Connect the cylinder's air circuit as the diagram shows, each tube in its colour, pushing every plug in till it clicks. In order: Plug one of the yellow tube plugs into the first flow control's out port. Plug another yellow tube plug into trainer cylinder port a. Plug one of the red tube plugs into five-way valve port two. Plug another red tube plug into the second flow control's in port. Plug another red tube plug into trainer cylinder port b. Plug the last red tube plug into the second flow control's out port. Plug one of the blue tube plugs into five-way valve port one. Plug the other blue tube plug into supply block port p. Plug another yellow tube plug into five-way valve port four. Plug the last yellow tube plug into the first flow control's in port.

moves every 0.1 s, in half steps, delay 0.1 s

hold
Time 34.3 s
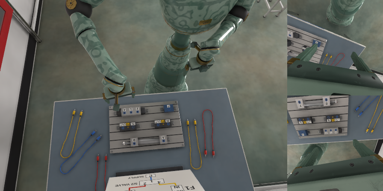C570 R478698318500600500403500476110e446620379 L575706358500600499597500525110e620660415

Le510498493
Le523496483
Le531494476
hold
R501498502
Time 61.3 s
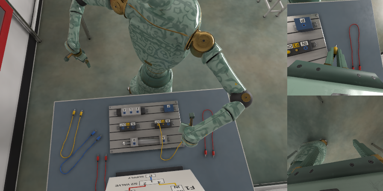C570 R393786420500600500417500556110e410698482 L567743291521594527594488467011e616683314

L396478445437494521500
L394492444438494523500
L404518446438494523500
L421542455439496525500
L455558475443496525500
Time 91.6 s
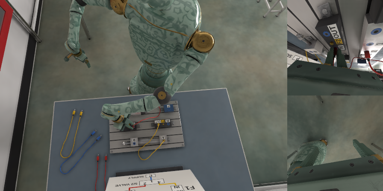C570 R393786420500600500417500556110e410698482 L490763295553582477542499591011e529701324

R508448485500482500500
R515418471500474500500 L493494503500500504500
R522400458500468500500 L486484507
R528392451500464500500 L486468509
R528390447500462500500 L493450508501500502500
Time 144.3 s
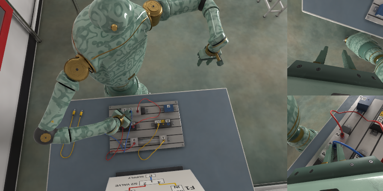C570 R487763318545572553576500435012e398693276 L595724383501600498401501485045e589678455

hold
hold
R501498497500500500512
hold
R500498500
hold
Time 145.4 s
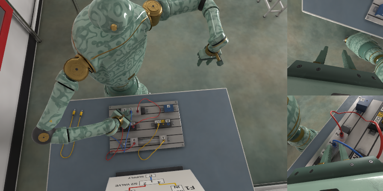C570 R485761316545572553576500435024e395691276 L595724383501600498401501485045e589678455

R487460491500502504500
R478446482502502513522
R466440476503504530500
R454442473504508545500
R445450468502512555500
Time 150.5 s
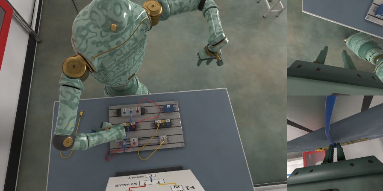C570 R427770289419558511486500401012e419692269 L595724383501600498401501485045e589678455

R557414517506500488500
R580414524508500479500
R596424530510498471500
R608434535513498463500
R615446536514496460500
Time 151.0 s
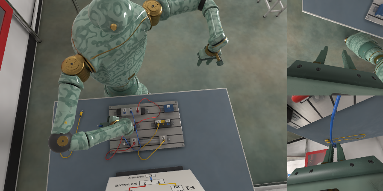C570 R450747296434574515489510401012e424676267 L595724383501600498401501485045e589678455

R619454536513496458500e535492499
R622462537513494456500e535502499
R624470538510494455500e540506501
R627474539509494454500
R627480539507492455500
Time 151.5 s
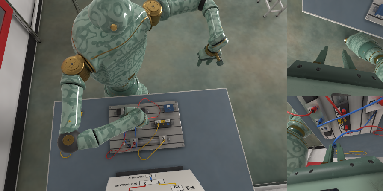C570 R479738304463591520499521402012e433675267 L595724383501600498401501485045e589678455

R629486538507492455500
R629490538505492455500
R627496539503492454500
R630500540502492453500
R630508540502492453500
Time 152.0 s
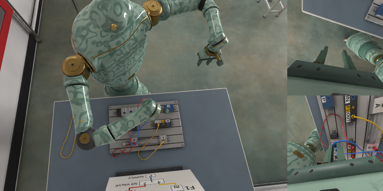C570 R517736315503597522518521404012e451683270 L595724383501600498401501485045e589678455

R624516538499492452500e549564528
R614528535497492453500e536574529
R599538531496492453500
R570550522494494454500
R542560513495494458500
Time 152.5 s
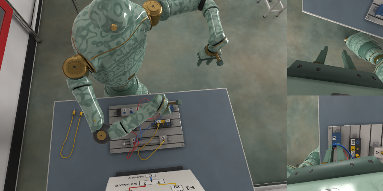C570 R545745323540589520531508405012e459701278 L595724383501600498401501485045e589678455

R519556507496496469500
R504548503496498478500
R501534502
R500522500
R500510500
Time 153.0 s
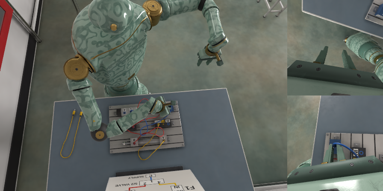C570 R547756324554582519534500406012e453712281 L595724383501600498401501485045e589678455

hold
hold
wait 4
R498502501
R500506500
R500510500
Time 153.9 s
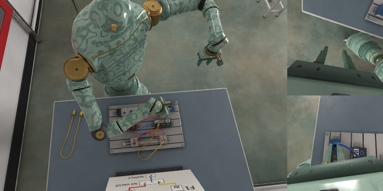C570 R547757323554582519534500406012e453713281 L595724383501600498401501485045e589678455

R500510500
R500510500499500498500
R500510500
R500510500
R500510500
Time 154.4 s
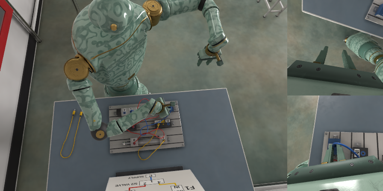C570 R547760323555582519534499406012e452715282 L595724383501600498401501485045e589678455

R498510501
R498510501
R498514501
R498518501
R500520500
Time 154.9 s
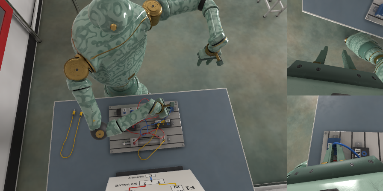C570 R547762323556581519534499406012e452716282 L595724383501600498401501485045e589678455

R500522500
R500526500
R500530500
R500534500
R500538500
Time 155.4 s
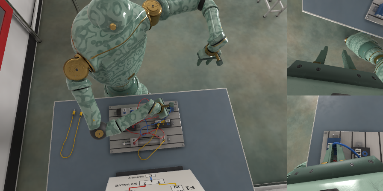C570 R547763323557580520534499406012e451717283 L595724383501600498401501485045e589678455

R500536500
R500540500
R500544500
R504502498500500500500 L504502498
hold
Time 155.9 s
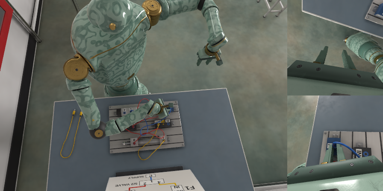C570 R547764323558579520534499406012e450718283 L595725383501600498401501485045e589678455

R502500499499500503500
hold
hold
hold
R500500500500500500500
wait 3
R500500500500500500512
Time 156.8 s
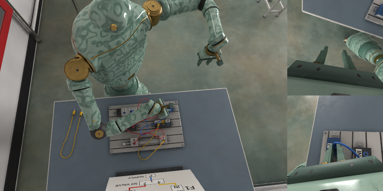C570 R547764323557580520534499406012e450717283 L595724383501600498401501485045e589678455

hold
hold
hold
hold
R494492496
R486484493
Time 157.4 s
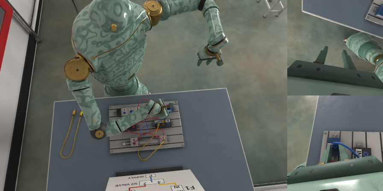C570 R547763323557580520534499406024e450717283 L595724383501600498401501485045e589678455

R484476494
R485472496
R471456494501502502500
R448438494504504503522
R421430491513510505500
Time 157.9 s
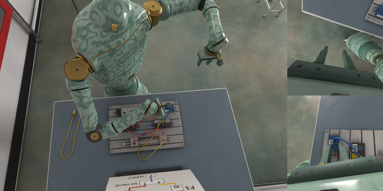C570 R539753321557580520533500405038e444712278 L595724383501600498401501485045e589678455

R394432491525518510500
R376444490537524518500
R370458491545530525500
R366468493547534529500
R362476495548536530500
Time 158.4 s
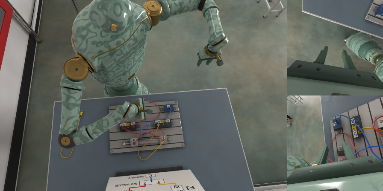C570 R507739319550580534506536407046e413698272 L595724383501600498401501485045e589678455

R363484496547536533500
R363490496545534534500
R361496495544534537500
R361502495543534539500
R361508495542534542500
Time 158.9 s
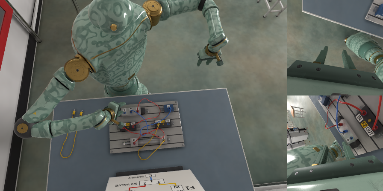C570 R469737318540576551462564434046e378677286 L595724383501600498401501485045e589678455

R362514495538532544500
R364520494538530546500
R362526495536530547500e468446553
R363536496535530550500
R368542496533530551500
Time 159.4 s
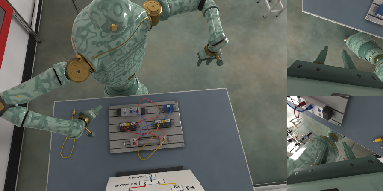C570 R433743317527570567421556473046e366660301 L595724383501600498401501485045e589678455

R378552496529528552500
R392560496528526555500
R415562498526524554500
R436564500523522553500
R458560500518516542500
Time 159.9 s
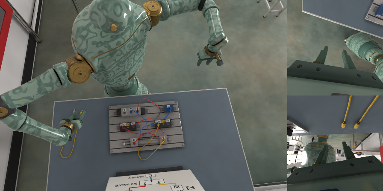C570 R409756316515561578402520504046e368661297 L595724383501600498401501485045e589678455

R474552501512510530500
R487536502504506518500
R496522500
R497512499
hold
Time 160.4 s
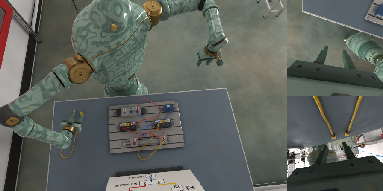C570 R404767316510557581401499512046e372671292 L595724383501600498401501485045e589678455

hold
hold
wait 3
R503508505500502500484
R503518512500504500500
R502522513
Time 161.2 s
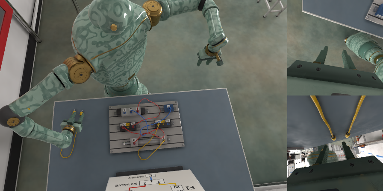C570 R405769317511557581401499513030e372673291 L595724383501600498401501485045e589678455

R502522508500502500500
R502522504
R501520502
R498514501
R497510499
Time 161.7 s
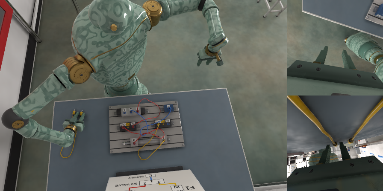C570 R405774318511557581401499514030e373677290 L595724383501600498401501485045e589678455

hold
R500504500
R500504500500500500470
hold
hold
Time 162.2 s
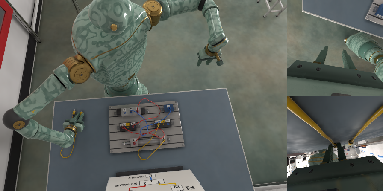C570 R405775318511556582401500514012e374678290 L595724383501600498401501485045e589678455

hold
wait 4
R501496502
R503486501
R504466500499500498500
R509450500497496495500
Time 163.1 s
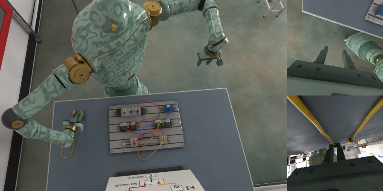C570 R405773318511557581401500514012e373676290 L595724383501600498401501485045e589678455

R518438500495490485500
R529432500493482472500e483454524
R540432501489472459500e483464526
R551436500485464450500
R557442499482460444500
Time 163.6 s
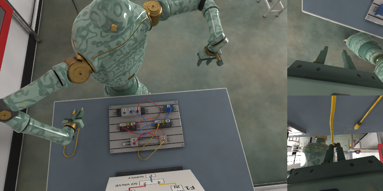C570 R414754318512562578405529492012e368663297 L595724383501600498401501485045e589678455

R562448499481460442500
R566456500482458444500
R571462500481456445500
R575468500481456447500
R575472500481456447500
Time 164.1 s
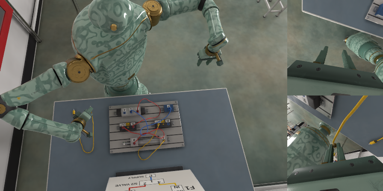C570 R433742318515569571443565450012e368664297 L595724383501600498401501485045e589678455

R578476501480454448500
R580482500478454449500
R581488499479452450500
R581492499477452451500
R580498500478452453500
